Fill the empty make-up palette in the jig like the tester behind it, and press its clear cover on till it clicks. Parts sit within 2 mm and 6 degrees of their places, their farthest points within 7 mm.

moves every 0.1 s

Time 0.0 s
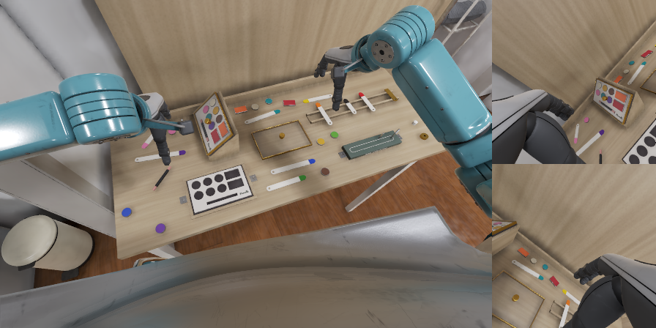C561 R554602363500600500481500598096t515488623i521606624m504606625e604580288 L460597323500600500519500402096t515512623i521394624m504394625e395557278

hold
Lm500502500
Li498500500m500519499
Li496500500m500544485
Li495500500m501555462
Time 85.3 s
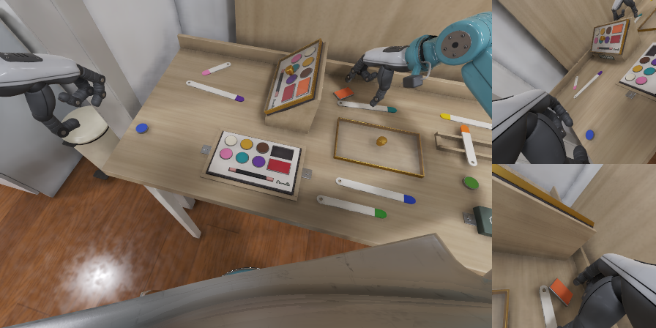C561 R576602363498600503451496587050t515503624i515593627m506544574e619570277 L436573316500600500459500409021t517478606i517428608m506457574e372539246

R499492502t500510488
R498493504500501500500t501511484i500493490
R496496506499501500500t501511487i501489483
R496499507499502500500t500506493i501489484
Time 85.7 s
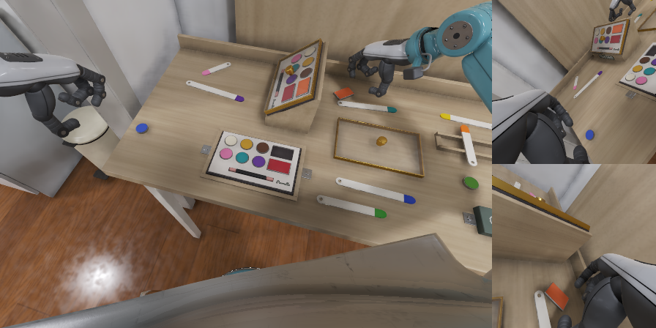C561 R575600364498600503452497587032t516515609i516582617m506544574e618569279 L436573316500600500459500409021t517478606i517428608m506457574e372539246

R496501508499502499500i501491491
R495503508t500503499i500497497
R496505507499502499500i500497500
R496506506i500498499m500500499
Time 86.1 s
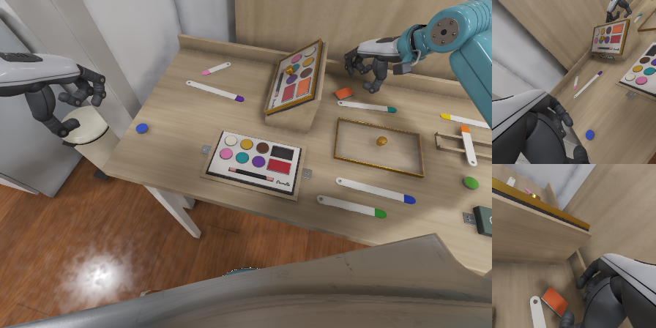C561 R573601368500600501454499589024t516520606i516574608m506544574e615571283 L436573316500600500459500409021t517478606i517428608m506457574e372539246

R497506506i500498500m500500501
R497506506500501500500m500500499
R497507505499502500500t500502500i500497500m500500498
R497507505t500499500i500499500m500500499
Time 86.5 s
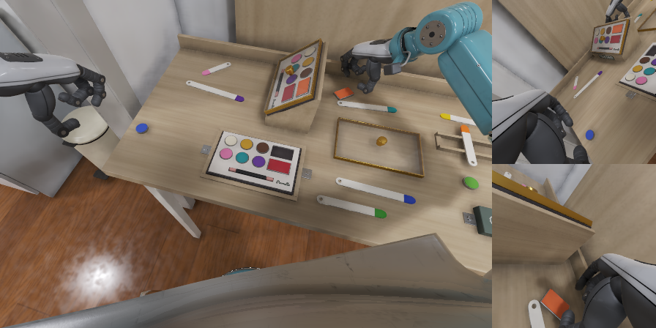C561 R572604370500600500456500590021t516521606i517572607m506544573e612572285 L436573316500600500459500409021t517478606i517428608m506457574e372539246

R498508504t500499500i500501500m500500501
R499509503500501500500t500499500
R499509501i500501500
R499509501
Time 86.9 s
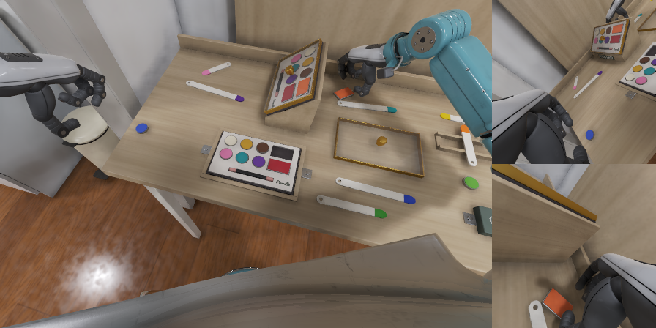C561 R571608371500600500457500590023t516520606i517573608m506544574e611573285 L436573316500600500459500409021t517478606i517428608m506457574e372539246

R500507500
hold
hold
hold
R500506500
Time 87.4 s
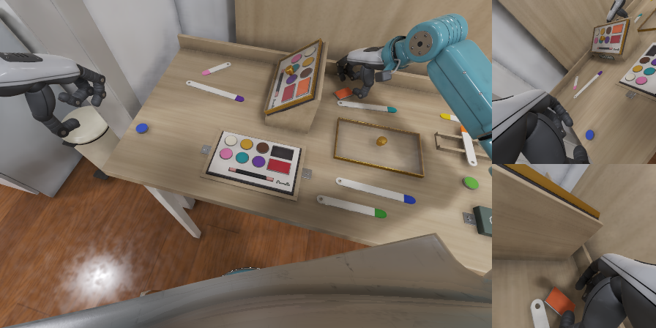C561 R571609371500600500457500590023t516520606i517573608m506544574e611574285 L436573316500600500459500409021t517478606i517428608m506457574e372539246

R500512500500500499500
R500513500
R500511500t500503500i500497500
R500509500t501505500i501495500
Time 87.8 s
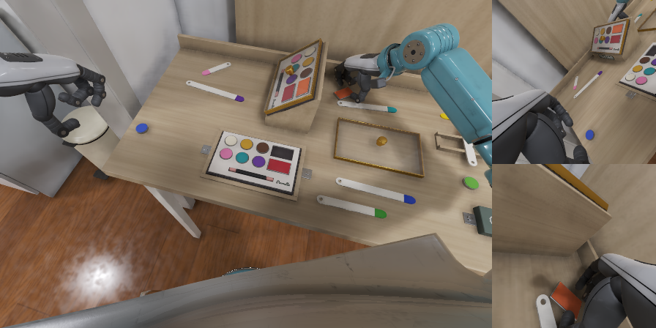C561 R572614371501600500457500590022t516521606i517572607m506544574e610575284 L436573316500600500459500409021t517478606i517428608m506457574e372539246

R500507500
R500504500i501495500
Rt500502500i500495500
Rt500499500i499500500
Ri500499500m500500499
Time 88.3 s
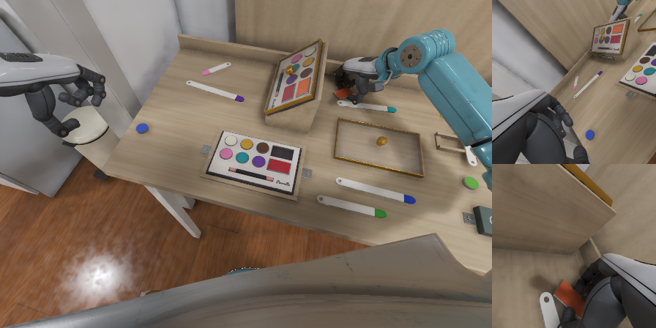C561 R571615371500600500457500590016t517524606i517567607m506544574e610576284 L436573316500600500459500409021t517478606i517428608m506457574e372539246

Rt500502499i500498499m500500497
Rt500504499i500496499
R500500500m500500497
R500495500t501505499i501494499m500500497
R500488500m500500497
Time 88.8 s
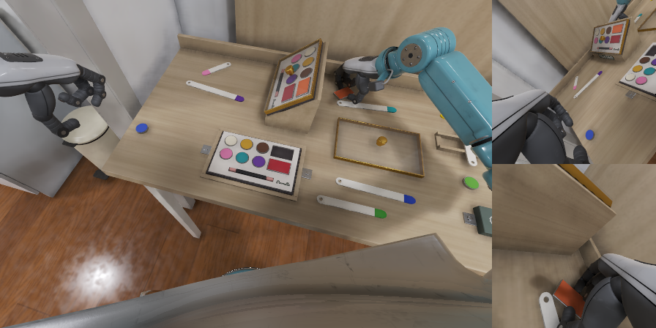C561 R571614371501600500457500590014t517526606i517566608m506544570e610576284 L436573316500600500459500409021t517478606i517428608m506457574e372539246

R500476500t500506498i501493498m500500497
R500466500m500500497
R500455501
R499449500m500500497
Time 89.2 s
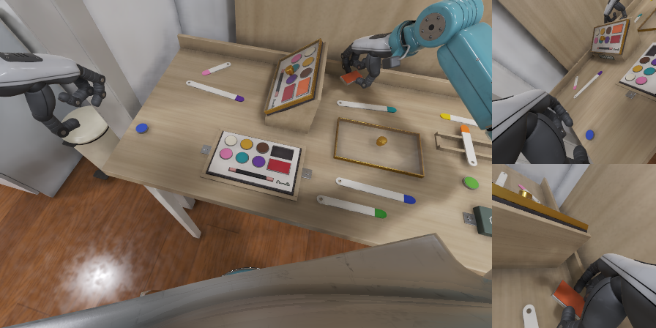C561 R571601371501600500457500590014t517526607i517566608m506544566e611571287 L436573316500600500459500409021t517478606i517428608m506457574e372539246

R496446496500501500500
R492447491500503500500
R484454482499507500500t500505498m500501498
R475464473499512501500
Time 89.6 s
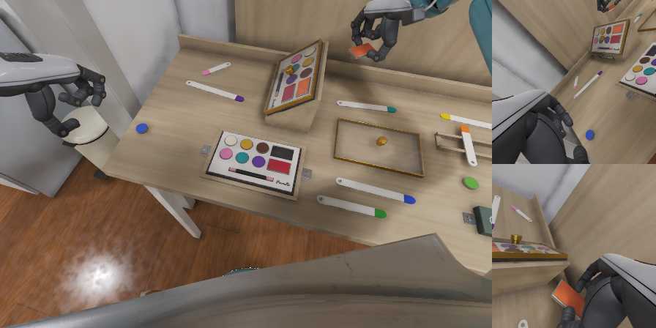C561 R566578366501600500464500593014t517526607i517566608m506544564e612565291 L436573316500600500459500409021t517478606i517428608m506457574e372539246

R468478466500515500500
R464489462500516500500
R462496460500517501500e487504510
R462499459499518501500e487496515
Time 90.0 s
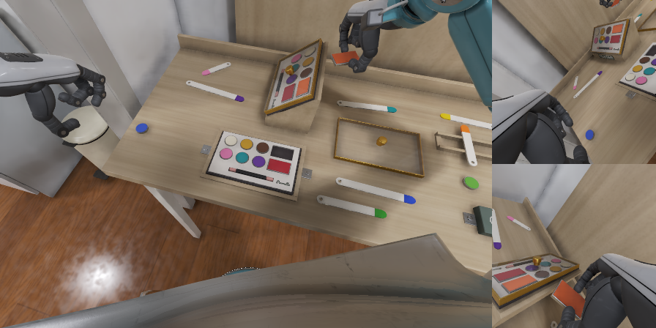C561 R551573349500600501487499599014t517526607i517566608m506545563e608566294 L436573316500600500459500409021t517478606i517428608m506457574e372539246

R463501460499517500500e485489520
R464500462499516500500e483479525
R466502465499515501500e487462527
R468506467499514501500e487447528
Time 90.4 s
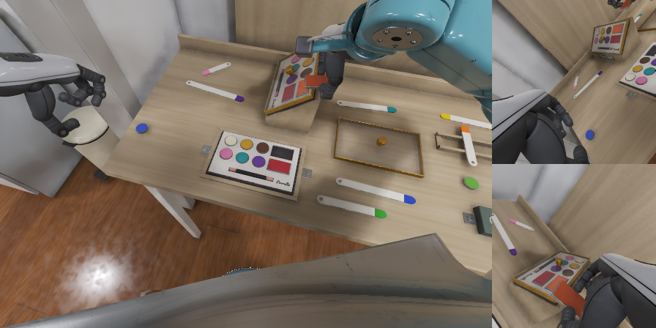C561 R537574334500600501510499599014t517526607i517566608m506545563e602556304 L436573316500600500459500409021t517478606i517428608m506457574e372539246

R472514469499514501500e480448526
R474526471499513501500e472465523
R479539476499511500500e471483518
R487549485499507500500e478494510
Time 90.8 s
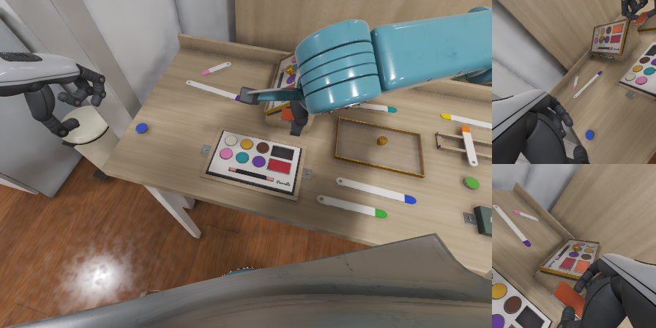C561 R527586323501600501527499596014t517526607i517566608m506545563e592541314 L436573316500600500459500409021t517478606i517428608m506457574e372539246

R494552493e487498505
R498550497499501501500e492502502
R500543499e495510500
R500532500e498513499
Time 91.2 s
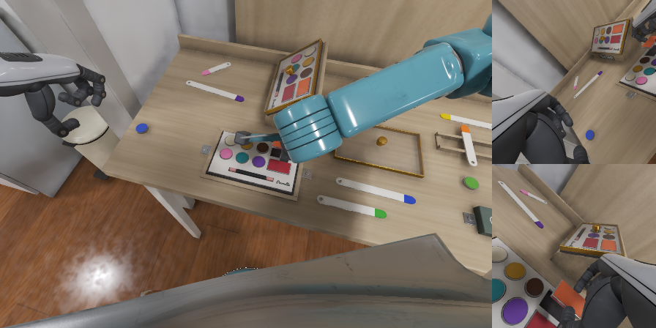C561 R526606321500600500529500596014t517526607i517566608m506545563e587542316 L436573316500600500459500409021t517478606i517428608m506457574e372538246

R500521499
R500509500
R500502500
hold
hold
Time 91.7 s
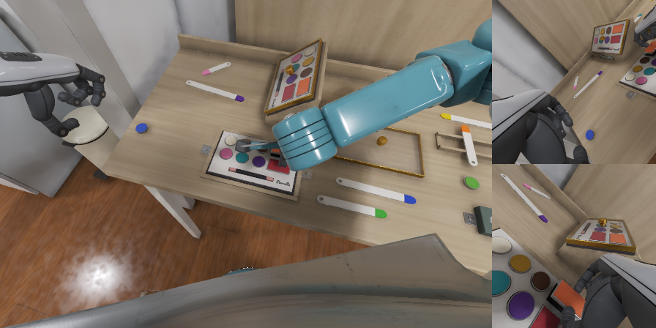C561 R526609321500600500528500596014t517526607i517566608m506545563e587545315 L436573316500600500459500409021t517478606i517428608m506457574e372538246

R501502500
R501504500
R500505500
R500504500t500504498i501495498
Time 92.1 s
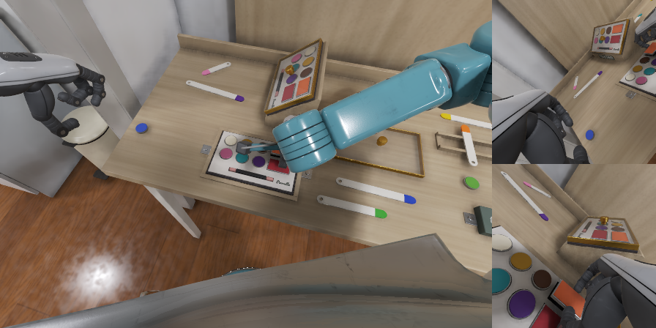C561 R526611321500600500528500596014t517526607i517566608m506545563e587546315 L436573316500600500459500409021t517478606i517428608m506457574e372538246

R500503500t500501499i500498499
R500502500t500499500i500501500
Rt500498500
Rt500497500i500502500
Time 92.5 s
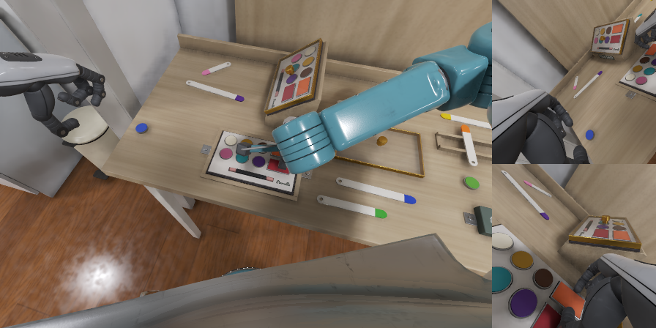C561 R526612321500600500528500596016t517525607i517567608m506545563e587546315 L436573316500600500459500409021t517478606i517428608m506457574e372539246

Rt500497500i500504500m500500501
Ri499505500m500499505
Rt499499500m500500506
Rm500500506
